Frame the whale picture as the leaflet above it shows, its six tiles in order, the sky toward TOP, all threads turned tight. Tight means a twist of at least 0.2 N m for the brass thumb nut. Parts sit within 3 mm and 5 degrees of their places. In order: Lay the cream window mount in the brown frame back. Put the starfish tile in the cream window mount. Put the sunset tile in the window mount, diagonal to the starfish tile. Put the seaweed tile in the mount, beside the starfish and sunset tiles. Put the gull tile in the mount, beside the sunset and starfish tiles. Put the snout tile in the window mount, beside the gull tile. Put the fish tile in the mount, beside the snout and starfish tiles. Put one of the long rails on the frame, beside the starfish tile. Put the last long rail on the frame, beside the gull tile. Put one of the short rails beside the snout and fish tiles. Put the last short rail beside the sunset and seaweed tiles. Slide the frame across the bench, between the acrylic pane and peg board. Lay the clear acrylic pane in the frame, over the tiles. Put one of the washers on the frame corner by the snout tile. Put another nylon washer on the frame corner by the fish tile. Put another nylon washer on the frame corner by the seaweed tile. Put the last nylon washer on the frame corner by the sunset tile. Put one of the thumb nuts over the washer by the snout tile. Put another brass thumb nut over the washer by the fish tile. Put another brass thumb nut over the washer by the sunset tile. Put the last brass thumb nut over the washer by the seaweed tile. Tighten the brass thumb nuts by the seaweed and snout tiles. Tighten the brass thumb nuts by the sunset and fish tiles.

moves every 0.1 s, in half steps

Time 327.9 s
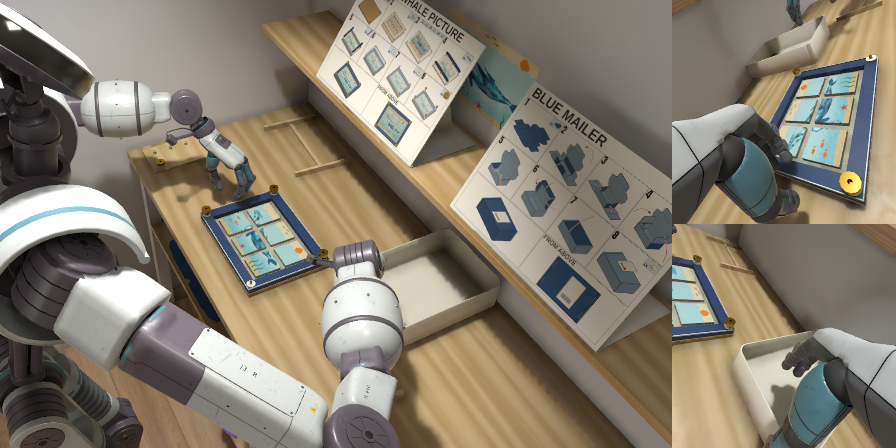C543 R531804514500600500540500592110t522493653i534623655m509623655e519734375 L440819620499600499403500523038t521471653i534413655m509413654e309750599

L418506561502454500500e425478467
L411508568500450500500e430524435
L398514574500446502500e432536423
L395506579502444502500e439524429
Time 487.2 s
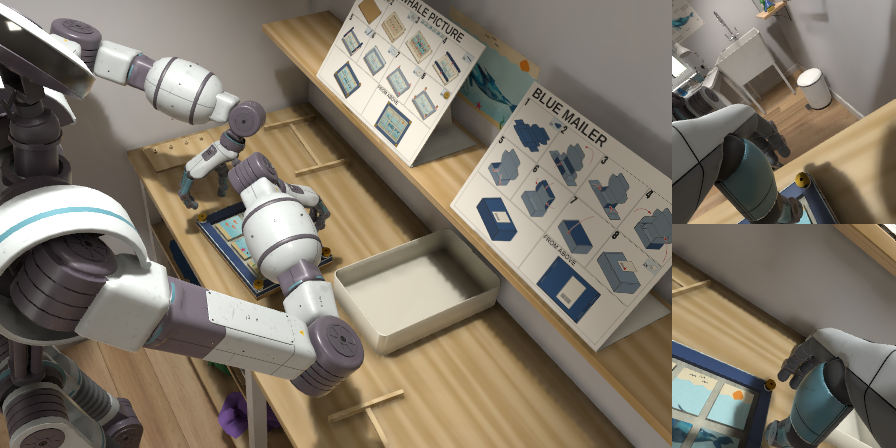C543 R491797559502600500585498552059t521519654i533598655m509598655e510762438 L431808598499600500582501557060t521482653i533402655m509402654e354720625

R428482457499432504500e530474432 L516480511500432500500
R436486460499438504500 L518478511498432500500
R451494469499452504500 L516478513498432500500
R467498480499468504500 L516478513500430498500
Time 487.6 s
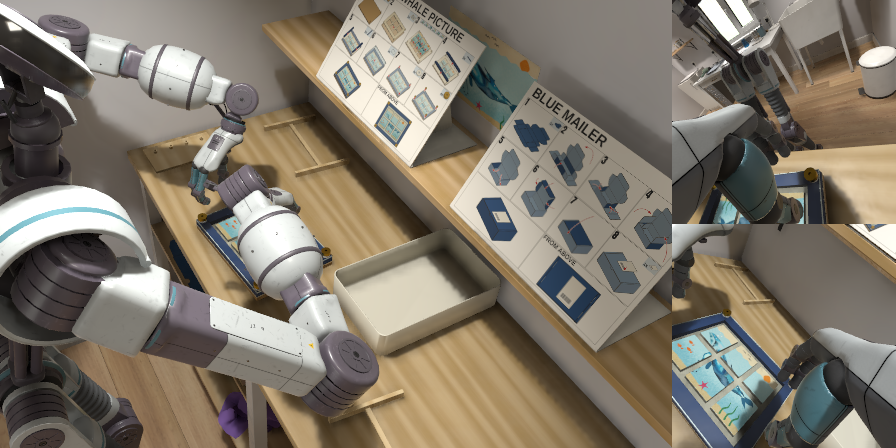C543 R477794550502600500554499584060t521518654i533598655m509598655e515758426 L435803600498600500545501590060t521482653i533402655m509402654e347717625

R483500491500484502500 L514480511500430498500
R494500499 L514480511498432498500e450472497
L516480513498432498500
R500500500500500502500 L516478511500432498500
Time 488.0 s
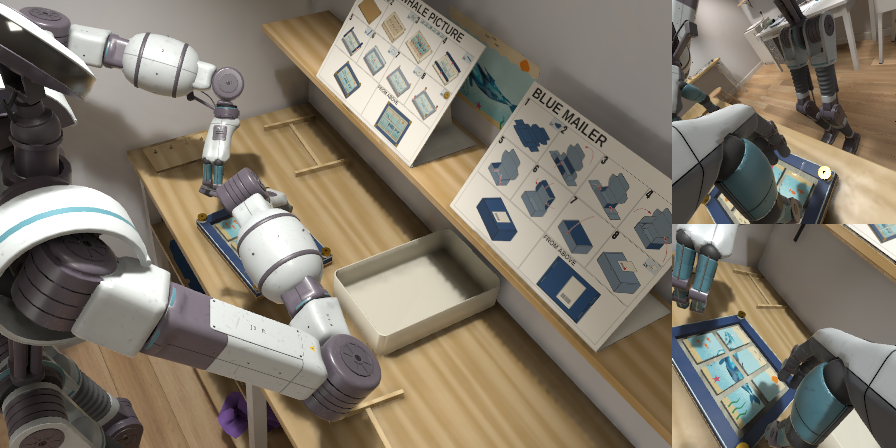C543 R475794550501600500548500588060t521518654i533598655m509598655e516757424 L438799603498600500495500600060t521482653i533402655m509402654e337712624

L515480509500436498500
L513482508500440498500
L509488508500454498500
L505494505500470498500
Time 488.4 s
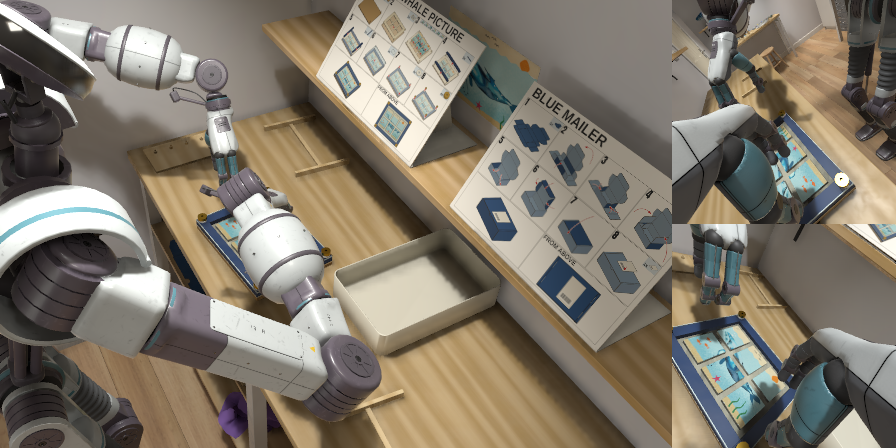C543 R475794549501600500548500588060t521518654i533598655m509598655e516757424 L441795604498600500454499589060t521482653i533402655m509402654e328708622

L504498501500486498500
hold
hold
hold
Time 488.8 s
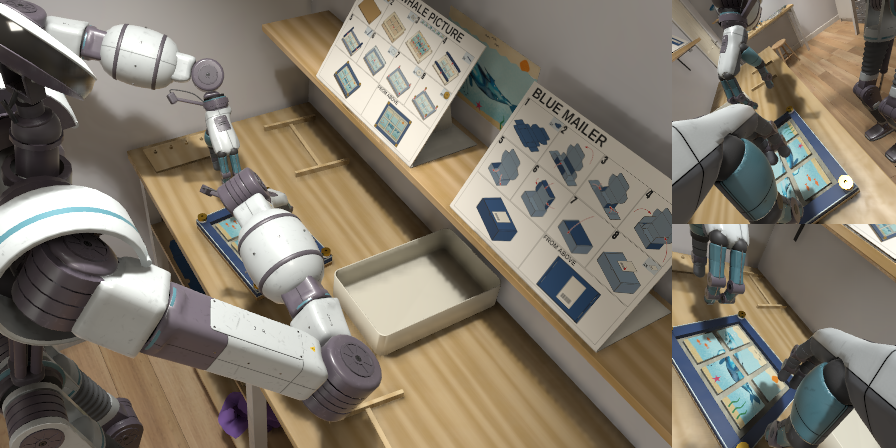C543 R475794549501600500548500588060t521518654i533598655m509598655e516757424 L442795605499600500448499586060t521482653i533402655m509402654e326708622

hold
hold
hold
hold
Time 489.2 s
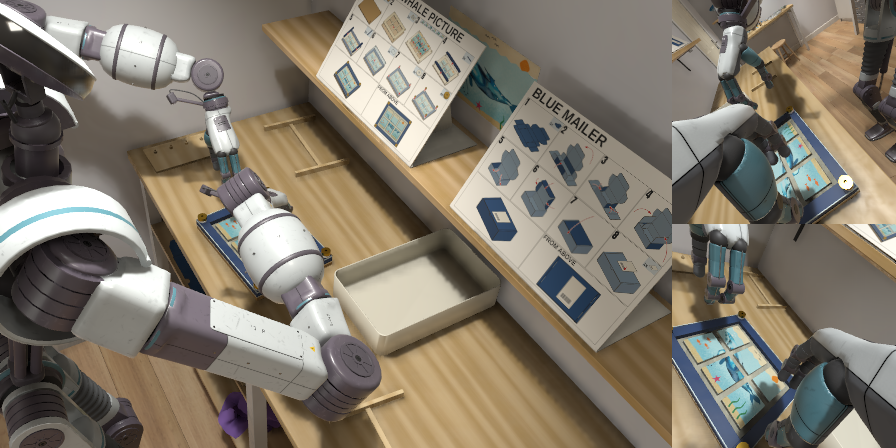C543 R475794549501600500548500588060t521518654i533598655m509598655e516757424 L442795605499600500448500586060t521482653i533402655m509402654e326708622

hold
hold
hold
hold
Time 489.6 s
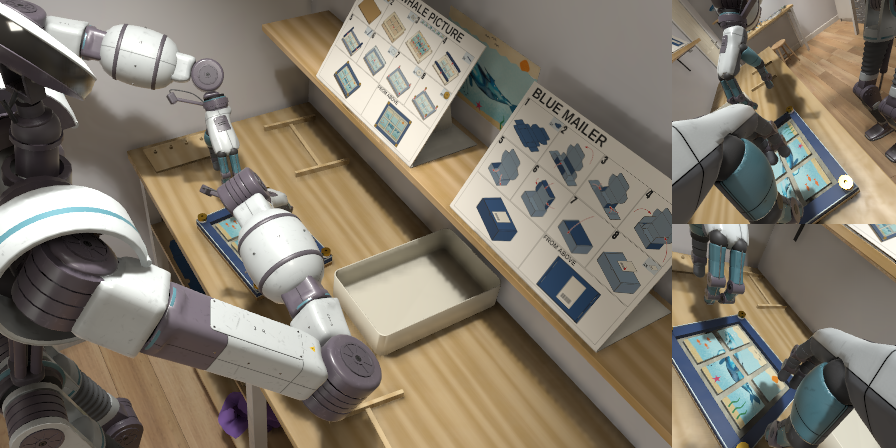C543 R475794549501600500548500588060t521518654i533598655m509598655e516757424 L442795605499600500448500586060t521482653i533402655m509402654e326708622

done
